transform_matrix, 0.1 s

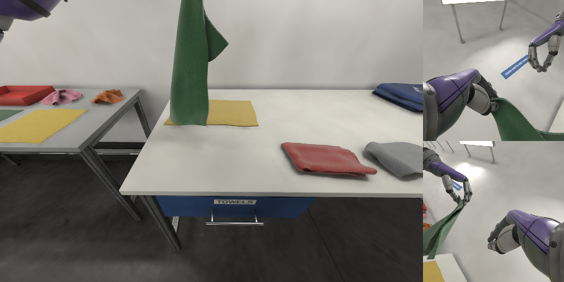R 688 -144 1260, 64 35 -69, 52 46 72, 0, tips 15 42 124, 21 54 126, 4 52 125, -12 49 122. L 700 49 1283, 73 -37 -57, -42 41 -81, 1, tips 14 -38 124, 21 -54 125, 5 -55 125, -12 -51 121. Base. Head 0 40. Camera 209 0 1169, 76 0 -65, 0 -100 0
right matrix: -0.562 0.524 0.639 0.688 0.820 0.455 0.348 -0.144 -0.109 0.720 -0.686 1.260; gripper: 0.000; thumb: 0.015 0.042 0.124; index: 0.021 0.054 0.126; middle: 0.004 0.052 0.125; ring: -0.012 0.049 0.122
left matrix: -0.531 -0.425 0.733 0.700 -0.834 0.412 -0.366 0.049 -0.147 -0.806 -0.574 1.283; gripper: 0.001; thumb: 0.014 -0.038 0.124; index: 0.021 -0.054 0.125; middle: 0.005 -0.055 0.125; ring: -0.012 -0.051 0.121
base: 0.000 0.000 0.000
head: 0.001 0.701

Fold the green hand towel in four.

right matrix: -0.522 0.578 0.627 0.689 0.852 0.389 0.351 -0.142 -0.041 0.718 -0.695 1.255; thumb: 0.015 0.050 0.121; index: 0.020 0.048 0.124; middle: 0.004 0.050 0.124; ring: -0.012 0.051 0.122
left matrix: -0.518 -0.504 0.691 0.699 -0.854 0.358 -0.378 0.047 -0.057 -0.786 -0.616 1.296; gripper: 0.000; thumb: 0.017 -0.059 0.116; index: 0.020 -0.043 0.121; middle: 0.005 -0.049 0.122
